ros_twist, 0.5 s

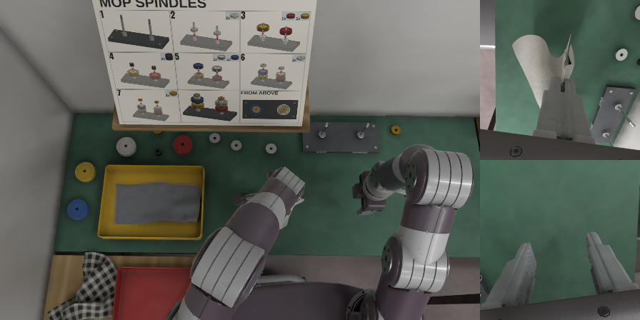R 360 -249 122, -1 0 -100, -100 9 1, 55. L 358 0 245, 16 -1 -99, 98 -9 16, 2. Base. Camera 105 100 1287, 32 -2 -95, -7 -100 -1

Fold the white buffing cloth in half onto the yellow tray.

right_twist: {linear: {x: 0.000, y: 0.000, z: 0.000}, angular: {x: 0.00, y: 0.00, z: 0.00}}
right_gripper: {position: 0.055}
left_twist: {linear: {x: -0.010, y: -0.071, z: -0.013}, angular: {x: 0.00, y: 0.01, z: 0.00}}
left_gripper: {position: 0.004}
cmd_vel: {linear: {x: 0.000, y: 0.000}, angular: {z: 0.000}}
